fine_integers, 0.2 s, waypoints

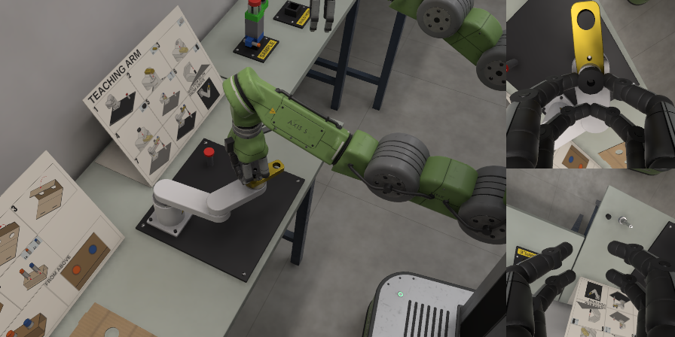R 588 -347 313, 1 1 -100, -25 97 1, 38, tips 18 -27 146, 18 27 147, -18 26 146, -18 -26 147. L 639 102 210, 0 0 -100, -69 72 0, 21, tips 19 19 146, 18 -19 146, -18 -5 142, -18 5 141. Base. Camera 417 774 1155, 18 -58 -80, -95 -30 0
58827,-34746,31272,-3999,31096,117,3752,1846,-2675,14622,1842,2677,14672,-1842,2589,14639,-1842,-2633,14657,63890,10157,20986,11641,-29131,7,2110,1895,1857,14570,1842,-1853,14618,-1842,-526,14155,-1842,531,14148,0,0,0

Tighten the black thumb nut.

58803,-34776,31276,-4000,31106,105,3759,1846,-2680,14619,1842,2744,14672,-1842,2548,14592,-1842,-2600,14613,64307,9308,20995,3703,-31142,-26,618,1795,157,13870,1842,747,13518,-1842,474,13655,-1842,-469,13648,4,-5,1
